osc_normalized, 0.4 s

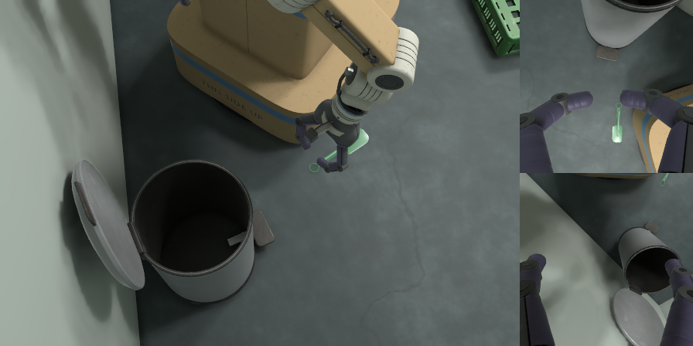R 409 -16 688, 0 0 -100, 0 100 0, 126, tips 0 -74 146, 0 74 147. L 416 337 429, 31 -18 -93, -27 -96 10, 26, tips 0 21 130, 0 -21 131. Camera 835 512 1418, -31 -22 -92, -58 82 0

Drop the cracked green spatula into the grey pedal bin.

[0.000, 0.000, 0.000, 0.000, 0.000, 0.000, -1.00, 0.000, 0.000, 0.000, 0.000, 0.000, 0.000, -0.333, 0.055, -0.473, 0.083, 0.252, 0.119, 0.59, 0.000, 0.000, 0.000, 0.000, 0.000, 0.000]
